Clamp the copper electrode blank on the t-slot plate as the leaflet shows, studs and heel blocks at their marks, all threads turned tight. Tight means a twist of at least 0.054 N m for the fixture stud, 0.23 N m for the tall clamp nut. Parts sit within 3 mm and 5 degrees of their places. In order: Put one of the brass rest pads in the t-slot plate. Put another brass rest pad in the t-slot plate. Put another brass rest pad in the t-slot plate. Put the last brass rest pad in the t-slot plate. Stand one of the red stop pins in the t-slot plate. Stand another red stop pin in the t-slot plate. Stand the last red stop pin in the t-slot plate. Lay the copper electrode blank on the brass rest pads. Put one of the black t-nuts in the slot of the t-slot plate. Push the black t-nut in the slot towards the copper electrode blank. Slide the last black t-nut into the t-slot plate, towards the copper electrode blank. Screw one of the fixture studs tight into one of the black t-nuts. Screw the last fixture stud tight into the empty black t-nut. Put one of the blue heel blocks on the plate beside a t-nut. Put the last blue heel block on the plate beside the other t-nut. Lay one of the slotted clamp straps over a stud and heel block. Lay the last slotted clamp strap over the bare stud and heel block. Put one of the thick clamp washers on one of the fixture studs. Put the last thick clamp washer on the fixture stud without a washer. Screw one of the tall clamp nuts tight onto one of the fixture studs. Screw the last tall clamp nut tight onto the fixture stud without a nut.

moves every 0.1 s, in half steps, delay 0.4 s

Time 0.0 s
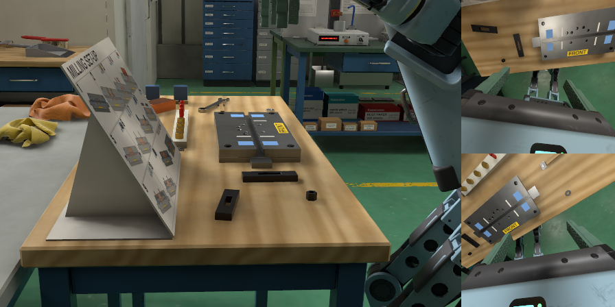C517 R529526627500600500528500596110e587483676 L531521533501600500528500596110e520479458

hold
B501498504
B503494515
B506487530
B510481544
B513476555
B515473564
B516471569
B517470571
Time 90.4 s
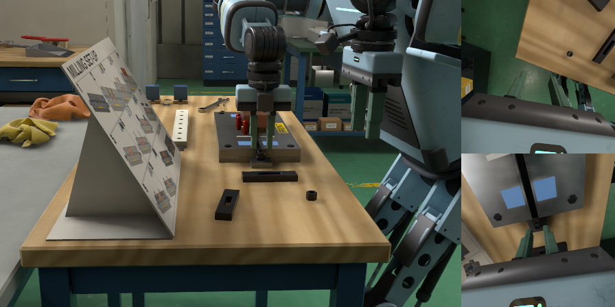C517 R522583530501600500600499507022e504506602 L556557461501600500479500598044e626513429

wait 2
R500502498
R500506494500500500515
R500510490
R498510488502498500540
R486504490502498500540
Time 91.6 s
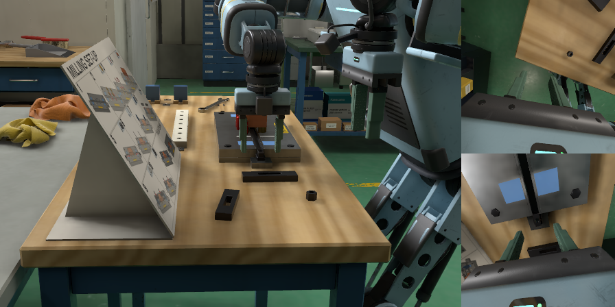C517 R520584527501600500600499508068e504508600 L556557461501600500479500598044e626513429

R484512498500500502500
hold
R500500500
hold
hold
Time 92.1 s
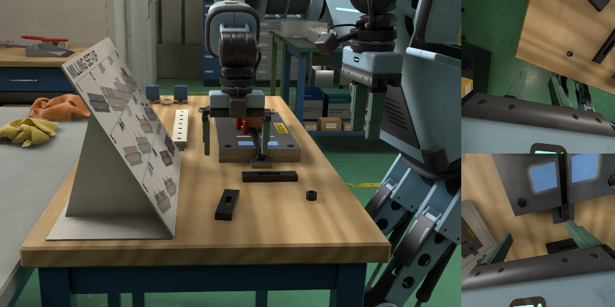C517 R507586525501600500600499508110e504511600 L556557461501600500479500598044e626513429

hold
R500500502
R500500506
R498500508
R498500510
R500500512
R500500512
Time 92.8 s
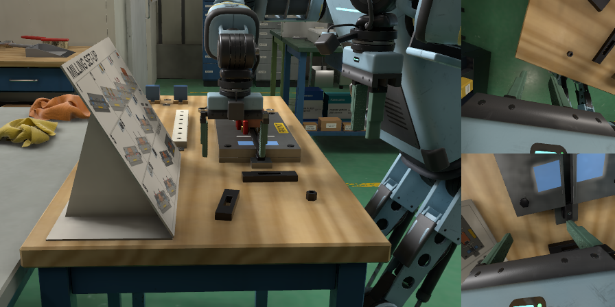C517 R507587525500600500600500508110e504511600 L556557461501600500479500598044e626513429

R500500512
R500500512
R498500512
R498500510
R500500510
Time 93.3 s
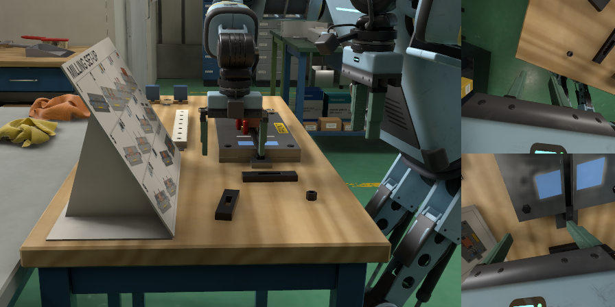C517 R507587527500600500600500508110e503511603 L556557461501600500479500598044e626513429

R500500512
R498500512
R498500510
R500502508500500500500
R500500500
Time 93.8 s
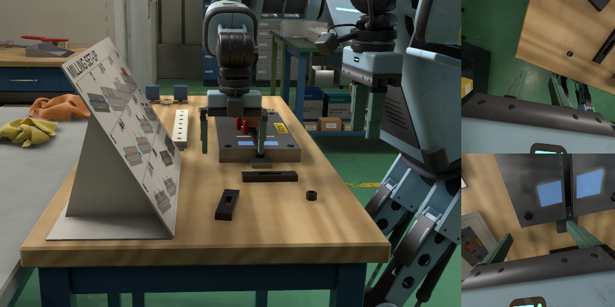C517 R507586531500600500600500508110e502510605 L556557461501600500479500598044e626513429

hold
hold
hold
hold
hold
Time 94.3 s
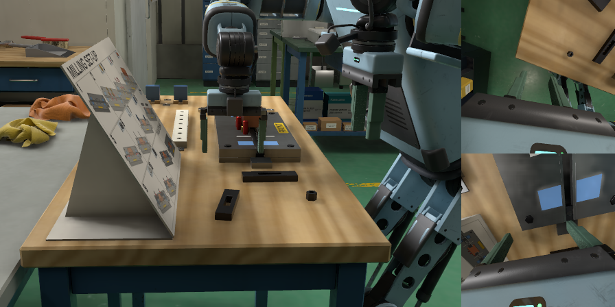C517 R506586532500600499600500507110e502510607 L556557461501600500479500598044e626513429

R502502498
R502502494
hold
hold
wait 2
R500500502
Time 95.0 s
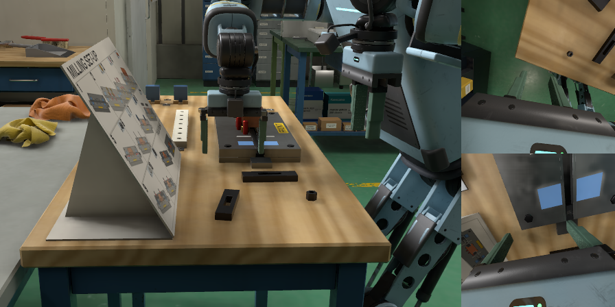C517 R507587531500600500600500507110e502510606 L556557461501600500479500598044e626513429

R500498506
R500498508
R500500508
hold
R498500502
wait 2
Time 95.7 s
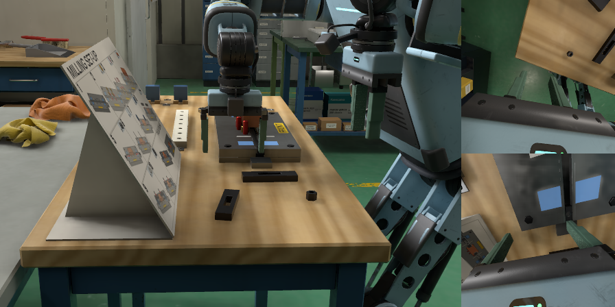C517 R507586532500600499600500507110e502510607 L556557461501600500479500598044e626513429

R500500504
R500500512
R499500522
R497500530
R497500538
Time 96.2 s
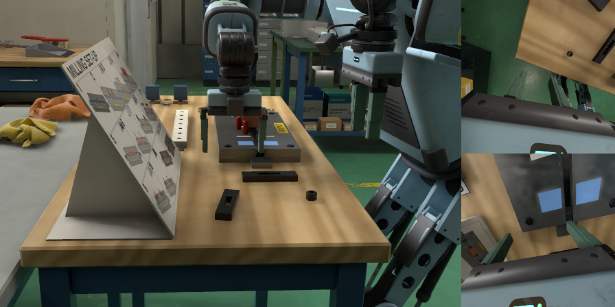C517 R507587533500600500600500507110e502510608 L556557461501600500479500598044e626513429

R497500542
R497500542
R497500542
R497500542
R499500538
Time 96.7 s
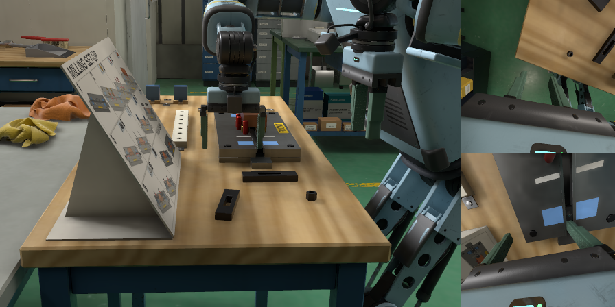C517 R506587541500600499600500507110e500509614 L556557461501600500479500598044e626513429

R499502530
R498502520
R500500512
R500500508
hold
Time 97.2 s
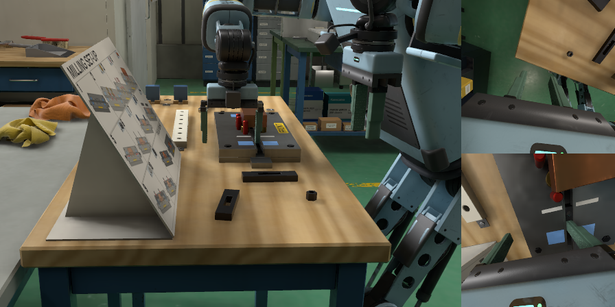C517 R505586551500600499600500507110e498508625 L556557461501600500479500598044e626513429

hold
R500500500500500498500
hold
hold
R500488500
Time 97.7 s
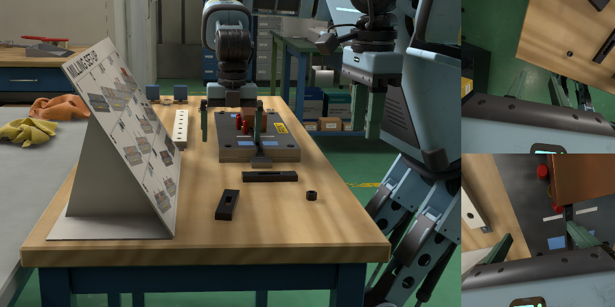C517 R505587554500600499600500507110e498507628 L556557461501600500479500598044e626513429

R498478500
R492468504500494500500
R486464510500486500460
R476454517500478500460
R468448521500472500460e503470528
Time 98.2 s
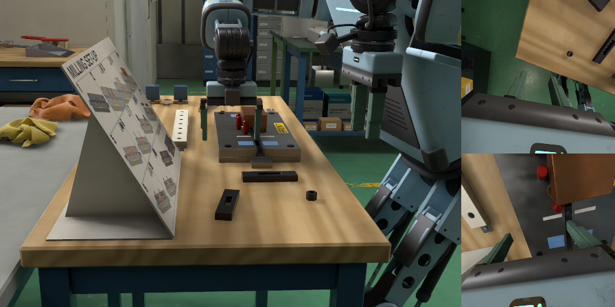C517 R505585554501600499600499507110e498507628 L556557461501600500479500598044e626513429

R463454525500468500460e505470528
R461466529500464500460e503486532
R451478535500460500464e503494534
R439488543500458500500e501504536
R421486552500456502500
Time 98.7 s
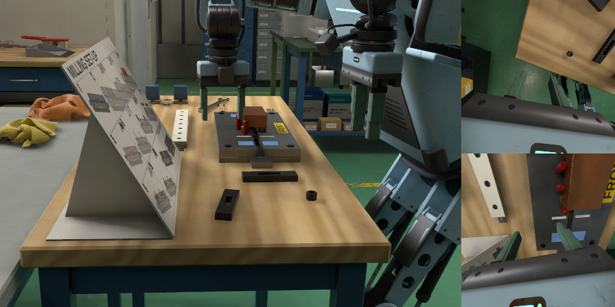C517 R499573558501600499597499526065e498501633 L556557461501600500479500598044e626513429

R409490562502454500500
R404484566500456500500
R402490568500456500500
R402490568500458502500
R404488566500460502500
